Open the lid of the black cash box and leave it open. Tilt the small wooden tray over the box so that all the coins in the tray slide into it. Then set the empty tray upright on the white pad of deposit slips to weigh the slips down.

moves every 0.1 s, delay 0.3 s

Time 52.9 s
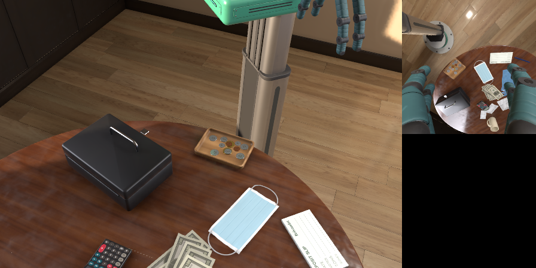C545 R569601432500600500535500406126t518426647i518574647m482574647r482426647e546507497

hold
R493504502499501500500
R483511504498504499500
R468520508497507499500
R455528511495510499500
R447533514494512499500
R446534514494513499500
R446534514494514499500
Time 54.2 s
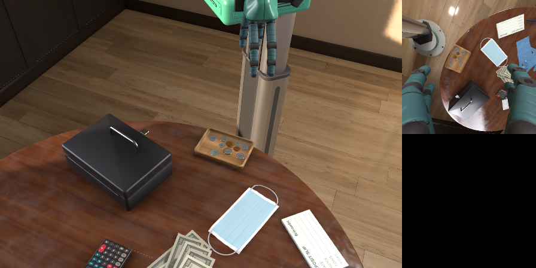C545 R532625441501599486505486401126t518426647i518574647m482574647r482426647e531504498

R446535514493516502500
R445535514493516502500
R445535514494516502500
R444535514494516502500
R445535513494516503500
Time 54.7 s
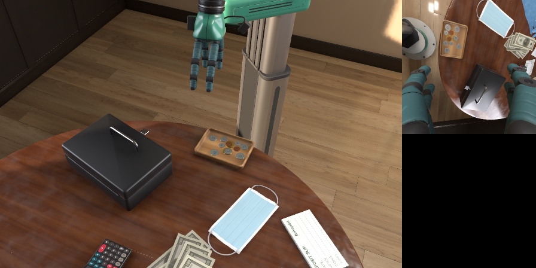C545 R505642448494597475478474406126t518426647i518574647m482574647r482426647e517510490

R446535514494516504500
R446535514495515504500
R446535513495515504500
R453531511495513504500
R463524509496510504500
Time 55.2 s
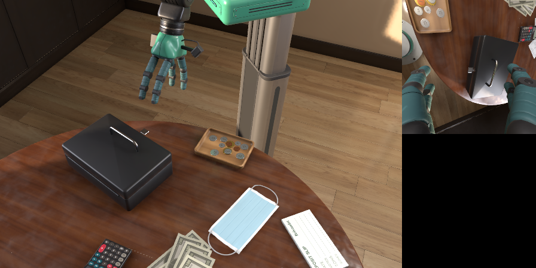C545 R477660455483593468454463419126t518426647i518574647m482574647r482426647e494524481

R477514505498506503500
R490506502
R498502500
hold
hold
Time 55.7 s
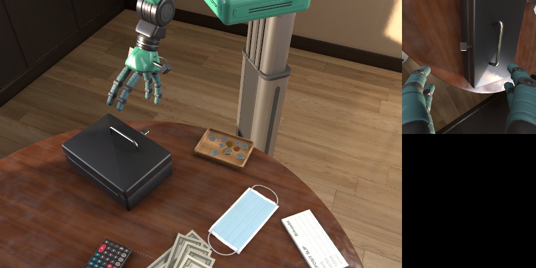C545 R458672459472590466443456430126t518426647i518574647m482574647r482426647e475540480

R500515500
R499530499
R499538499
R498534497
R497527496
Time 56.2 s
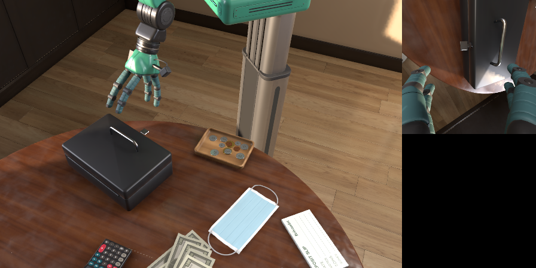C545 R458676459472590466443456430126t518426647i518574647m482574647r482426647e474542479

R495519494
R493510492
R492503491
R494495492
R495490493
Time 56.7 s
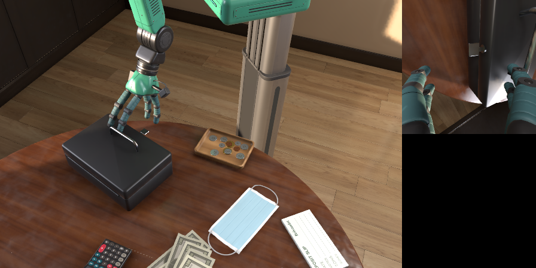C545 R456690457472590466443456430126t518426647i518574647m482574647r482426647e470558473

R494486492
R493485491i500506498
R492485490i500508497
R492486490i500509497
R494491492i500510496
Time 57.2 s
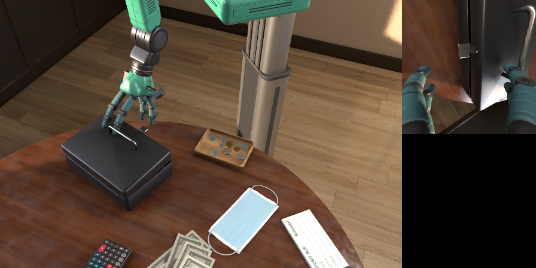C545 R453686453472590466443456430126t518426647i518568649m482574647r482426647e471555474

R497496496i500510496
Ri500509496
Ri500508496
hold
R498497498t500508500i500494499m500492500r500508500
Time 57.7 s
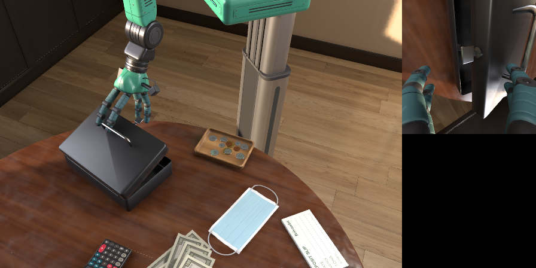C545 R451682450472590466443456430126t518426647i518573647m482574647r482426647e472550475

R494491493t500512500i500488500m500488500r500512500
R490485488t500511500i500488500m500489500r500511500
R488483485499501500500t500508499i500491499m500490499r500510499
R487483485t500506500i500491499m500489500r500511500
R488485485t500505500i500490499m500489500r500511500
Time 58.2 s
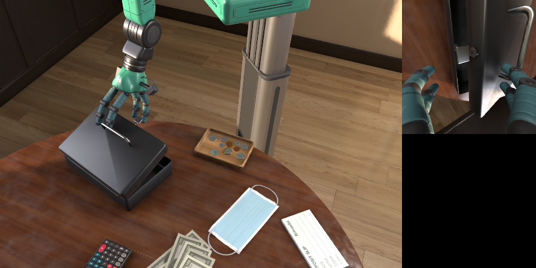C545 R450680449472590466443456430109t518436647i518561648m482564647r482436647e472549476

R487485485t500506500i500489500m500488500r500512500
R487487484t500508500i500488500m500489500r500511500
R487488484t500509500i500488500m500489500r500512500
R486489483t500509500i500488500m500488500r500512500
R485490482t500509500i500489500m500488500r500512500
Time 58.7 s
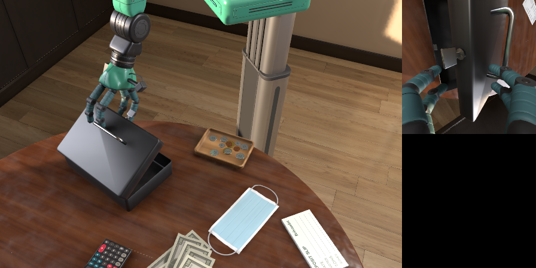C545 R444672442472590466443456431076t518446647i518539647m482547647r482453647e474543478

R485491482499500500500t500509500i500496501m500488500r500512500
R485492482t500512500i500498501m500488500r500512500
R485493483t500512500m500489500r500511500
R486495483t500512500m500494500r500506500
R487496485t500512500m500496500r500504500
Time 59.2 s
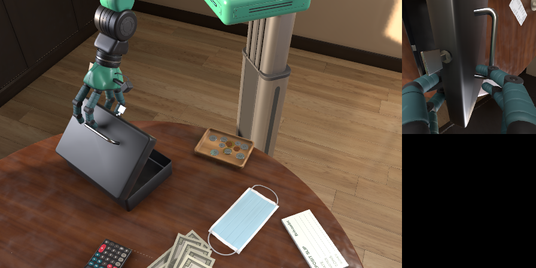C545 R436666432472589464443455431040t518463647i518519646m482528647r482473647e474542479

R488495486500500501500t500503499i500497499m500494498r500506498
R489491487t500505498i500492497m500489496r500511496
R489487486t500507497i500488496m500486495r500514495
R488487486i500492497r500510497
R488489486i500490498m500492498r500510497
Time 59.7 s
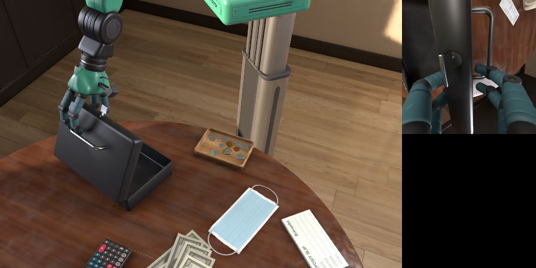C545 R430663425471589465443455431023t518477646i518516645m482518646r482482646e474543478

R489493488t500497503i500512505m500512505r500489504
R490494489499500500500i500516505m500516505r500487504
R491497489t500497502i500516503m500514504r500487503
R491500488i500505500m500504500r500496500
R490501487r500501500
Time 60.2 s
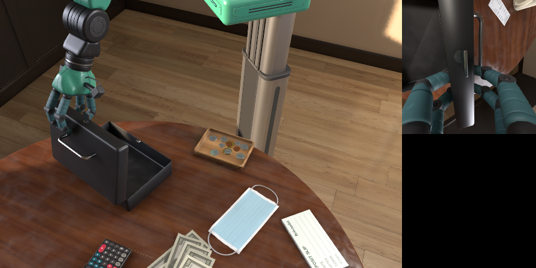C545 R425658419471589465443454431014t518482646i518512645m482513645r482486645e474544478

R490501487500500501500i500498499m500498499
R491502489i500498500r500502500
R492502491m500498500
R495502495
R498501499499500500500
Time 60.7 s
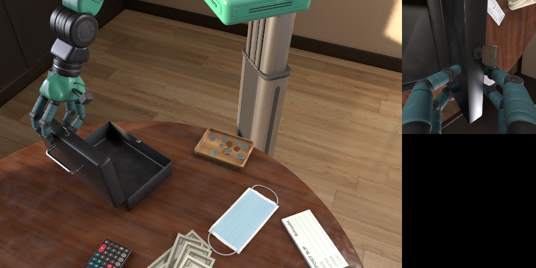C545 R420658412471589464444454432025t518480647i518521646m482521647r482479647e472548476

hold
hold
R499497498t500498500i500501500m500500499r500498500
R498493497t500486500i500515499m500514499r500486499
R500487499t500475500i500527499m500530499r500474500
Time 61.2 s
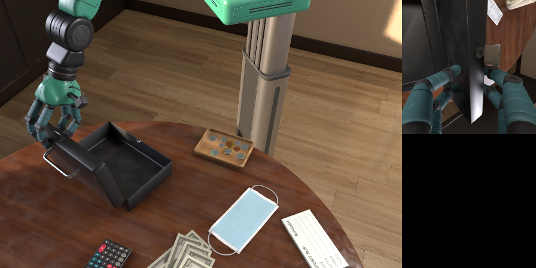C545 R418659411471588464444453432025t518480647i518521647m482521647r482480647e471551476

R504482505500501500500t500467500i500534500m500544497r500466500
R518479519502502497500t500463500i500537500m500548495r500463500
R533479532503504495500t500472499i500529499m500529498r500470499
R546485535504504493500t500483499m500510501
R554494530505502493500t500494499m500498502
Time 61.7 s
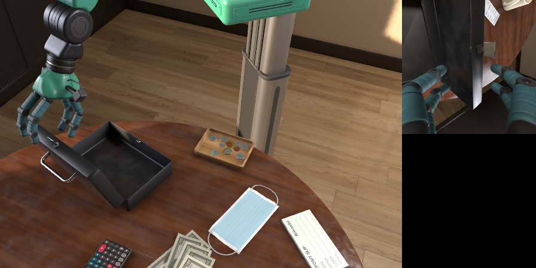C545 R419653411471589464443453432086t518449647i518551648m482557646r482450648e472548477

R558503522505500493500i500502500m500496502
R561510517505499493500
R561513514506498493500
R561514512506496494500
R561514512506496494500t500501500
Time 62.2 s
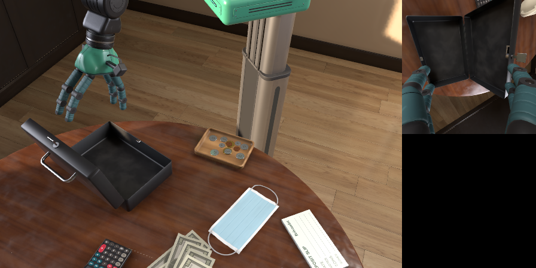C545 R444649426479594471436465432126t518426646i518574646m482575646r482426647e482531482

R561514512506495495500
R561513512506495495500
R561513511506494496500
R561514511507493496500
R561514511507492496500
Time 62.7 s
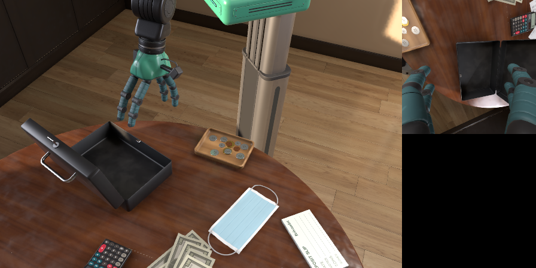C545 R476656433490597480438478424126t518426646i518574647m482574646r482426647e495528477

R562514512507492497500
R561515512507492497500
R559520512507491498500
R555526510507491499500
R544538508506492499500
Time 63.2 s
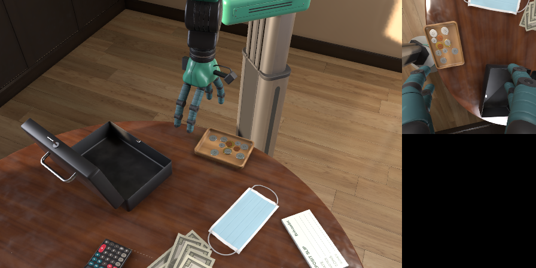C545 R510664440498600492449492415126t518426646i518574647m482574646r482426647e515530469

R532547506504495499500
R516545503
R505536501500499500500
R500520500
R499507500
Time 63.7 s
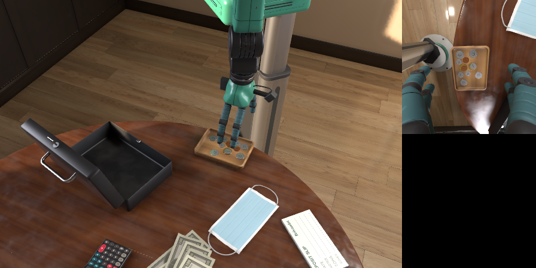C545 R530683444500600500458500409126t518426646i518574647m482574646r482426647e530546457

hold
R500500501
hold
hold
hold
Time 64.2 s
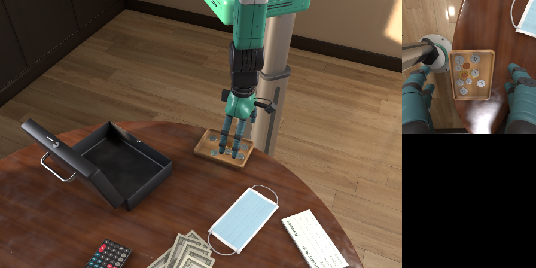C545 R530688444500600500459500409126t518426646i518574647m482574646r482426647e530551455

R500511497t500504502i500495502m500495502r500504502
R501523494500501500500t500513504i500482505m500481505r500518505
R501530495t500505502i500492503m500492503r500507503
R500528498t500513503i500480504m500480504r500521504
R500522500t500494498i500508497m500508497r500492497
R500515500t500503500i500495500m500494500r500506500
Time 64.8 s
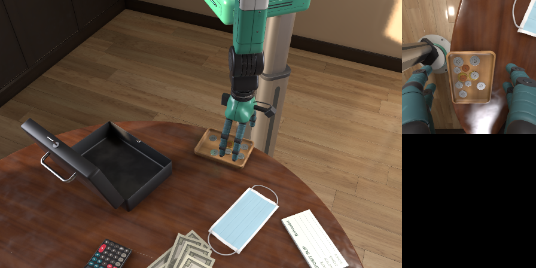C545 R530693443500600500458500409120t518432648i518568649m482568649r482432649e530555453

R500512501t500491497i500511496m500511496r500490496
R500506500i500508497m500510496
Ri500509497m500511496r500491497
Ri500503499m500504499r500496499
Rt500500499m500499500r500499499
